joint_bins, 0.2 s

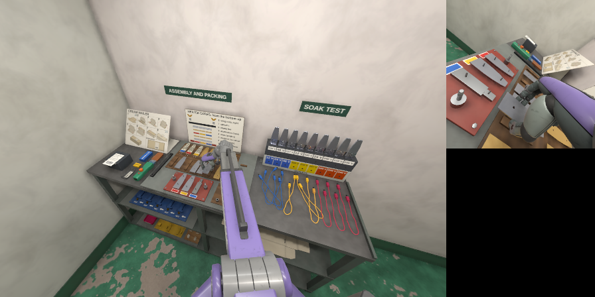R joints 37 86 113 38 -72 -75, 622 -280 885, 4 2 -100, 86 51 4, 37, tips 15 20 122, 24 73 123, 7 73 123, -8 28 64, -17 31 56. Torso joints 624. Base. Camera 21 113 1616, 59 -52 -62, -66 -75 0

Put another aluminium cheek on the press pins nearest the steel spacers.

120 129 101 126 132 133 61 128 128 128 128 128 128 128 128 128 128 128 128 128 128 128 128 128 128 128
